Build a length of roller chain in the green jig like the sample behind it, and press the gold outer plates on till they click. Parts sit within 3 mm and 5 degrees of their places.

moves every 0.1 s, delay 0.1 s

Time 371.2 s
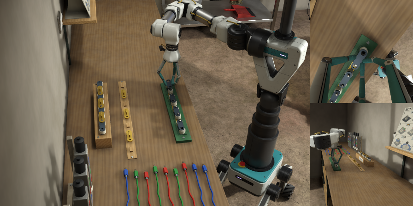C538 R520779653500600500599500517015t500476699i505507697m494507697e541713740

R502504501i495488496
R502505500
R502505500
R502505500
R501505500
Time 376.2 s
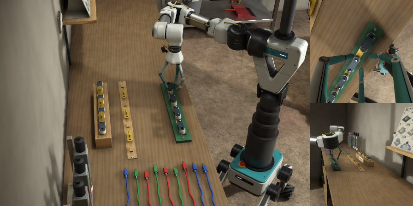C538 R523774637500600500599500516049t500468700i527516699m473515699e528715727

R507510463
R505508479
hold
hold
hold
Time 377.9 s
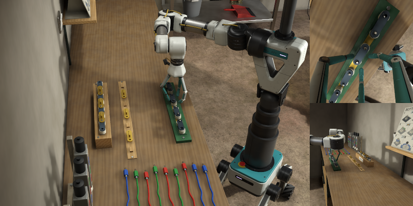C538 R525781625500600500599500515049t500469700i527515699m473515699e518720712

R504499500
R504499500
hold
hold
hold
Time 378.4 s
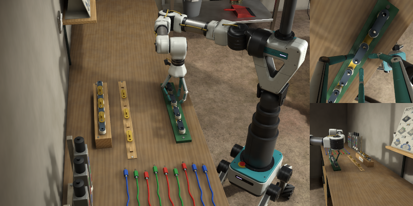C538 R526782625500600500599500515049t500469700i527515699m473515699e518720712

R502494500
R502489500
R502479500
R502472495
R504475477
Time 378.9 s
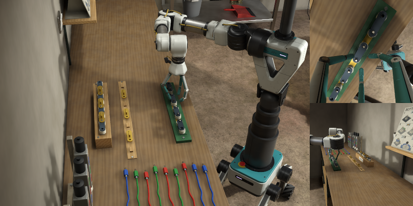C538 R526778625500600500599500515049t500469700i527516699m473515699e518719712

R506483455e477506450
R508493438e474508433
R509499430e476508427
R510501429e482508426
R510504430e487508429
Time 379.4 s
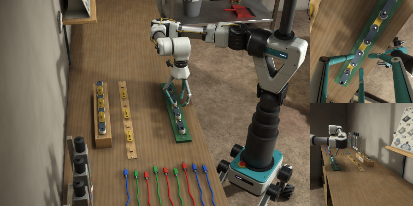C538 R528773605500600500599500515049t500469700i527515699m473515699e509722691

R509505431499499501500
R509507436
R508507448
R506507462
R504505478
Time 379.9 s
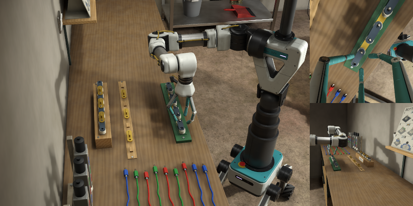C538 R531776578500600500599500516049t500469700i527516699m473515699e506724662

hold
R502501498500500500500
hold
hold
hold
hold
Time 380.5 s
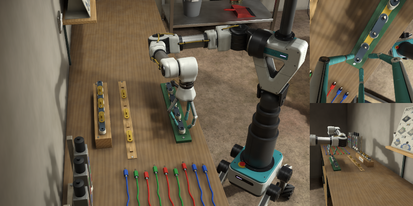C538 R532777574500600500599500516049t500469700i527516699m473515699e506725656

hold
R502501500
R502503500
R502505500
R502506500
R502506500
R502506500
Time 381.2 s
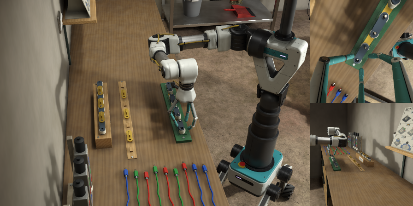C538 R532779574500600500599500516049t500469700i527516699m473515699e506726657

R502505500
R502504500
R503502500
R503500501
R504499501
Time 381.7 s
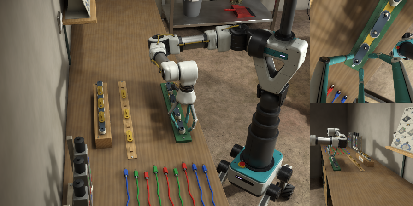C538 R532782574500600500599500516049t500469700i527516699m473515699e506727657

hold
hold
R503499500
hold
hold
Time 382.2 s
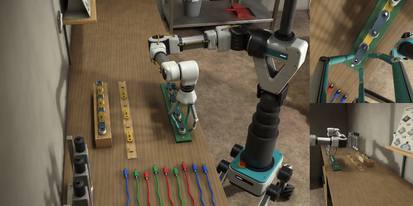C538 R533782575500600500599500516049t500469700i527516699m473515699e507727657

hold
R501497500t500503500i498499500m501499500
R501496500t500508500i494496500m506497500
R501495500t500512500i490494500m510495500
R502493500t500501499i499499500m501500500
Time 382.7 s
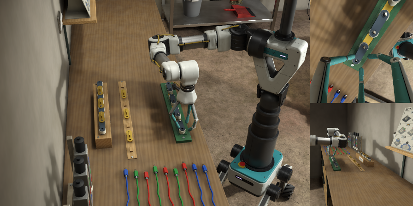C538 R533781575500600500599500516041t500474700i523513699m476514699e507727657

R502490500t500507498i492495498m508495498
R500486500t500510497i489494496m511493497
R488482499t500513497i486492496m513492496
R473481497t500497502i503502502m497502502
R454486495t500494502i507504503m494504503
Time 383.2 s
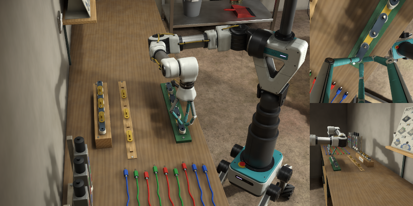C538 R532777574500600500599500516012t500486697i510506696m489506696e506725656

R439494493
R430500493t500499501i502501501
R426504493
R426507493
R426508492499501501500
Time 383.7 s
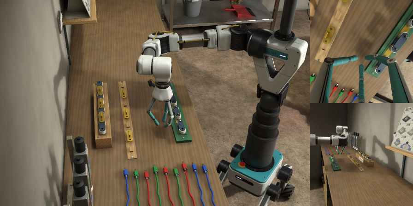C538 R505775571501600500599499516026t500480700i517510699m484510699e506724658

R428510492
R432510493
R445511495
R460510496
R477507498
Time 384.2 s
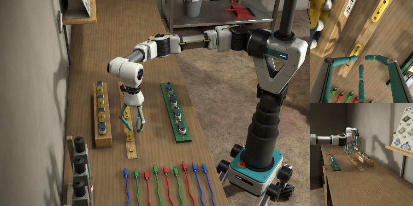C538 R477780568501600500599499515026t500480700i517510700m484510699e507723651

hold
hold
hold
hold
R502504500t500502500i498499500m501499500
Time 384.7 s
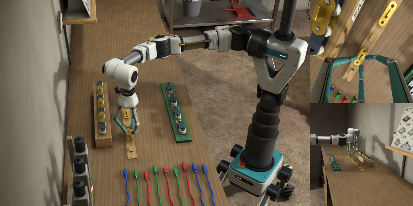C538 R472782568500600500599500515026t500480700i517510700m484510699e507723649

R502510500500501500500t500507498i493496498m506496498
R502514500t500503499i498499500m501499500
R502514500t500504499i496498499m503498499
R502510500t500498501i502501501m499501501
hold
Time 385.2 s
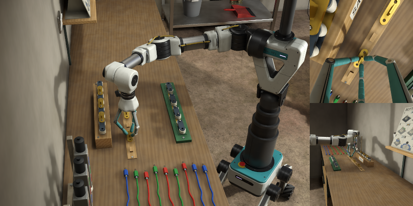C538 R472786567500600500599500514018t500485699i513507699m486508699e507725649

hold
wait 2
Rt500505500i496498500m503498500
hold
Rt500505500i496498500m503498500
Rt500505500i496498500m503498500
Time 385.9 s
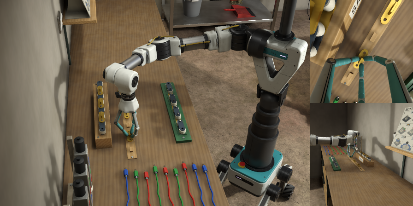C538 R472787567500600500599500514013t500487700i511506699m488507699e507725650

Rt500505500i496498500m503498500
Rt500500499i500499500m504498500
Rt500499499m504497500
Rm504497500
Rm504497500
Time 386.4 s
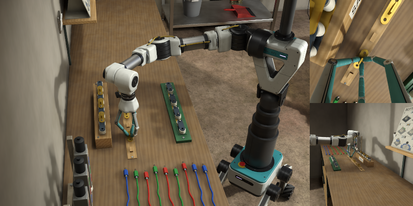C538 R472787567500600500599500514009t500488699i509506700m492505700e507725650

Rt500505499i494497498m504497498
Rt500511496i486492494m511493494
Rt500517494i480489491m517489491
R502496500t500517493i484489492m517488491
R502493500i485489493
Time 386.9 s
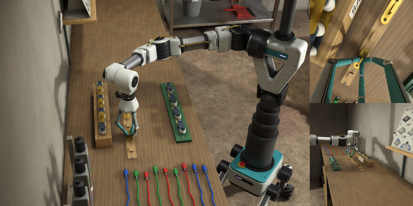C538 R472787567500600500599500514002t500490699i505504698m496504699e507725650

R508489503i486488493m516487491
R518485507
R534483514
R551482520500501500500e497497532
R563483526
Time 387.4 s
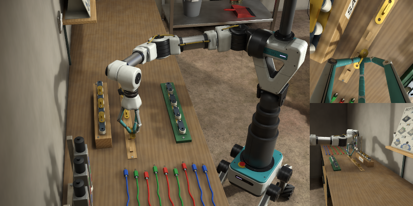C538 R475784569500600500599500514001t500490698i505504698m496504698e507725653

R569484529i486487493m515486492
R571485529501501500500
R572487529501501499500
R572489529501502499500
R571491529
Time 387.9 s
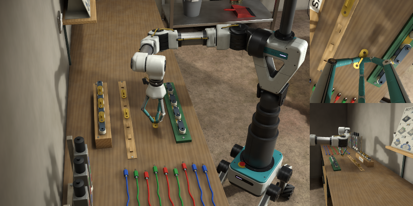C538 R503777580499600499599501513001t500490699i505503698m496503698e506724668

R562494525t500516494i487487493m514486492
R549499520
R533502513
R518502507
hold
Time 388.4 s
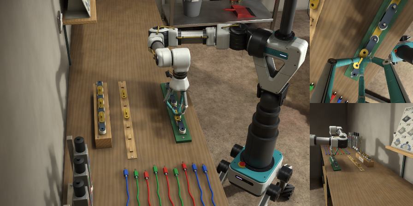C538 R526776590499600500599501512001t500490699i505503698m496503698e506724674

Ri488487493m513485492
hold
hold
R501499499500501500500
R502499498
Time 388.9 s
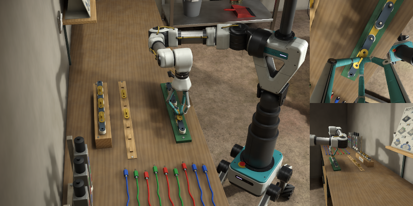C538 R528776591500600500599500511001t500489699i505503698m496503698e506725674

R502500498
R502502499500501500500i489487494
R501503500
R501504500
R501504500
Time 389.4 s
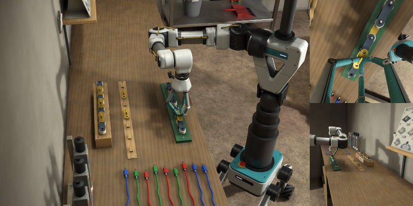C538 R528778590500600500600500510001t500489699i505503698m496503698e506725674

R502504500500500501500i490487494m512485493
R502503500
hold
hold
hold
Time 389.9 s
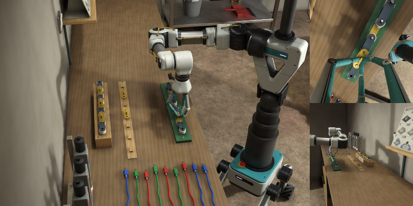C538 R528779590499600500600501510001t500489699i505502698m496503698e506726674

R501504500
R501508500
R501513500
R501516500t500517494i491487495m511484493
R501516500i482490492m517490492
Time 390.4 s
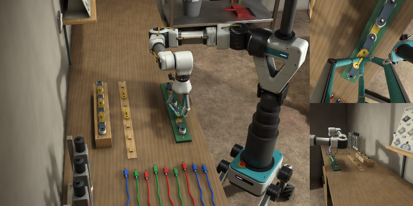C538 R529780590499600499600501510001t500489698i505502698m496503698e506726674

hold
R500510500
R501504500e500498503
R501500500
R501496501
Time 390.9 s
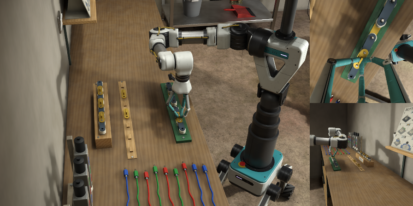C538 R528780590499600500600501510001t500490698i505503697m496503698e506726674

R502496501
R502496501
Rt500515495m518487491
hold
hold
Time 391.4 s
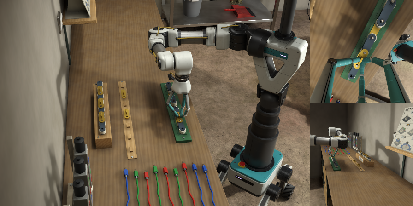C538 R528780590499600500600500510001t500490698i504504698m496504698e506725674

R502496500t500508497i491495496m509494496
R502495500t500501500i500501500m500501500
R502494500t500499500i501501500m499501500
R502492500t500499500i501500500m499501500
R501490500t500498499i502500499m499500499
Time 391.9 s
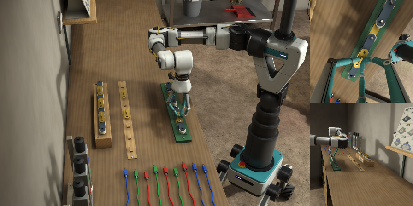C538 R528778590499600500600501510006t500488699i506505699m495506699e506725674

R500486500t500498500i502501500m498501500
R492478503t500492500i509504500m490504500
R480472506t500494501i509504501m490504501
R459479512500499500500
R440492517i503501501
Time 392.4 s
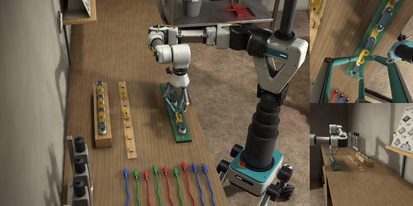C538 R524771591499600500600501510023t500481699i515509699m485509699e506722674

R428504521500498500500
R423510523m499500500
R423513523500498500500
R423515523500498501500
R425517522500498501500
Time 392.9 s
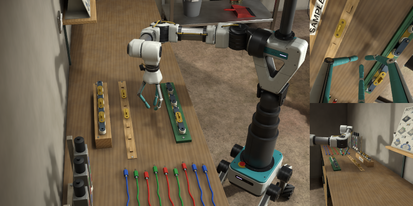C538 R497773599501600500599499512025t500481699i516510700m484510699e508722684

R429518521
R442517517500499501500
R457515513
R476510507
hold
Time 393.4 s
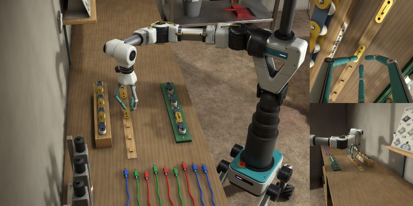C538 R468781607501600500599499514025t500481699i516510700m483510699e508723685

R498500501
hold
hold
hold
R502504499t500501500i498499500m501499500e500499500
R502510499t500506499i493496498m507496498
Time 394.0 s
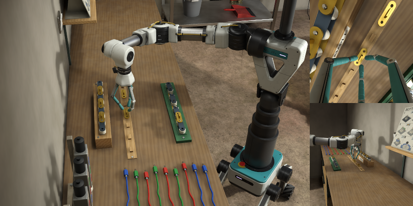C538 R466782607500600500599500514025t500481699i516510700m483510699e508724685

R502514500t500502500i498499500m501499500
R501514500t500504499i495497499m504498499
R501509501t500499501i502501501m498501501
hold
R502501500
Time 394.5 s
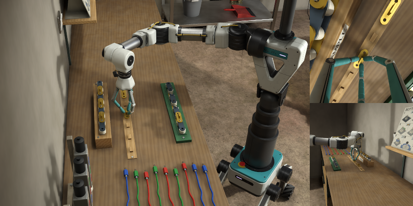C538 R467787607500600500599500514015t500485699i511507699m487507699e508724686

hold
R502499500
hold
Rt500506500i496498500m504498500
hold
Rt500506500i496498500
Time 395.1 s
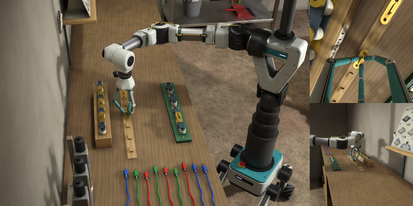C538 R467787607500600500599500514015t500487700i512507699m488507699e508724686

Rt500500499i496497500m504498500
Ri496497500m504497500
Ri500499500
Ri501500500m504497500
Rm504497500
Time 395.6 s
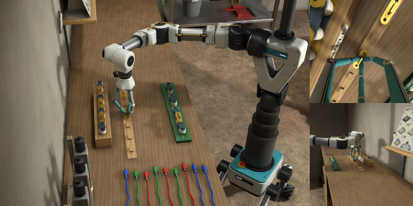C538 R467787607500600500599500514008t500487699i508505700m492505699e508724686

Ri498499500m501499500
Rt500507497i490495496m507496496
Rt500513495i483490492m514492492
Rt500517494i481488491m518489491
R502496500i482489491
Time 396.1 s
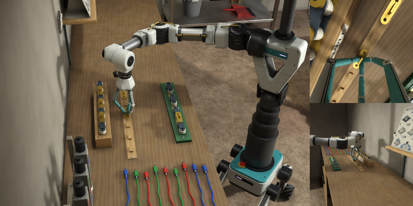C538 R467787607500600500599500514002t500489698i505503698m496503698e508724686

R502493500t500514495m517489492
R508489501m517488492
R519486503
R535483505
R552482508
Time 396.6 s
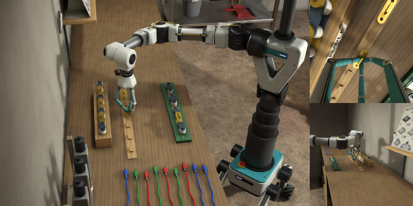C538 R470785608500600500599500514001t500490698i504504698m496503698e508724687

R565482509
R572484510500501500500
R575485511
R575487511
R574488511
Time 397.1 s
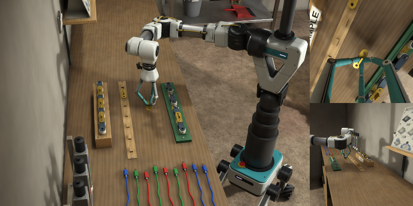C538 R496778611499600500599501513001t500490698i504504698m496503698e511722697

R572490511
R564494509
R550499507500501499500
R534502505
Rm516487491
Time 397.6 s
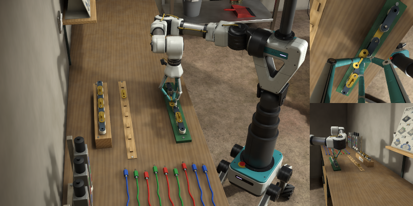C538 R521776615499600500599501513001t500490698i504504698m496503698e513721702

hold
R503499500
hold
hold
R502499500500499500500
R502499499500497500500
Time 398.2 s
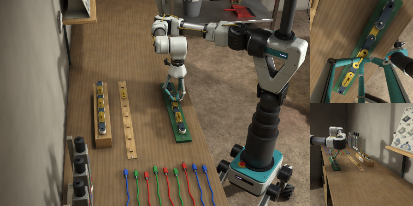C538 R525777616500600500599500512001t500489698i504503698m496503698e513721702

R502501499
R502502499500497500500
R502503499
R502504500
R502504500
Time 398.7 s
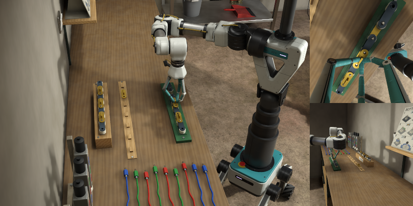C538 R525778616500600500599500516001t500489698i504503698m496503698e513721702

R501504500
R501503500
hold
hold
R502504500
R502509500
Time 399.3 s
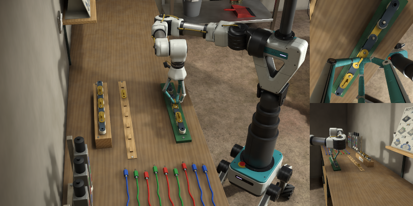C538 R525779616500600500599500516001t500489698i504503698m496503698e513722702

R502513500
R501517500
R501517500m517490492
R501515500
R501510500
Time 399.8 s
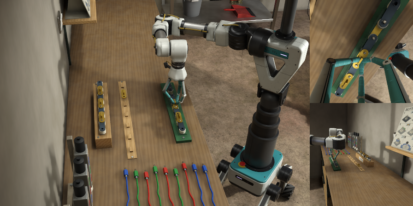C538 R525780615499600499599501516001t500489697i504503697m496502697e513722703

R501504500
R501500500
R501496501
R502496501500500500500
hold
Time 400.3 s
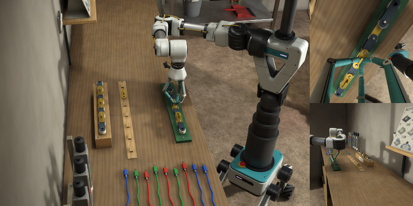C538 R525780615500600500599500516001t500490698i504504697m496503698e513722702

Rm518489492
hold
Rt500514495
hold
R502497500t500507498i491494496m509494496
R502496500t500501500i499500500m500500501
